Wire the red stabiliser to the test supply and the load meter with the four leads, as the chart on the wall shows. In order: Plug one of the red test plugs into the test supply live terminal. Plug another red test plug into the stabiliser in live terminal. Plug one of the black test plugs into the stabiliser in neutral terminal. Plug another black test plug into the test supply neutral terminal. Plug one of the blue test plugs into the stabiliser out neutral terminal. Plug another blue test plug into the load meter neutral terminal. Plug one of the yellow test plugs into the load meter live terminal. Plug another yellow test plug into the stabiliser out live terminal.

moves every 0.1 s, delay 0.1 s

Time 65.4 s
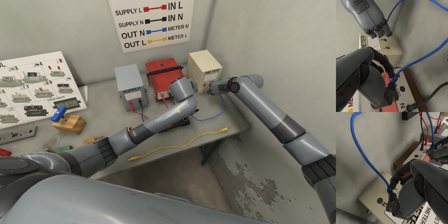C555 R562636385510554583408536488000t517536608i525557609m506545563r486543556e600593264 L517632372465578553414495450000t517467608i525445609m506455563r486456556e444613286 E512555

hold
R501503502499499499500 L499504501500501500500
R503507504499499498500 L498509502499502500500
R505511507498499497500 L497516503498503499500
R506515510497499496500 L496520504498504499500
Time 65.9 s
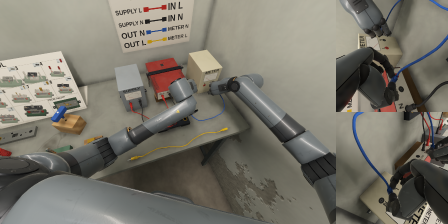C555 R563638386510555583408538486000t517536608i525557609m506545563r486543556e599593266 L517635373466578552413494452000t517467608i525445609m506455563r486456556e443614285 E512555

R504514512498499497500 L495520506498504499500
R502511510499499497500 L494517507499504499500
R501506509 L495512507
R500503508 L496507507
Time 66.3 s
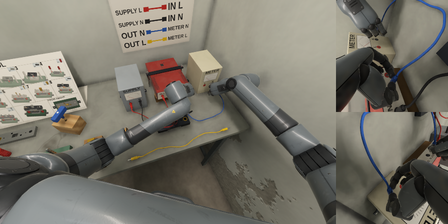C555 R565644390512557582411542484000t517536608i525557609m506545563r486543556e595591271 L515643375470580553410495457000t517467608i525445609m506455563r486456556e440614285 E512555

R498501508 L497502508499500500500
R498501508 L497500508
R498500508 L497500508500500500500
R497499507 L497500508t504487494i499511493
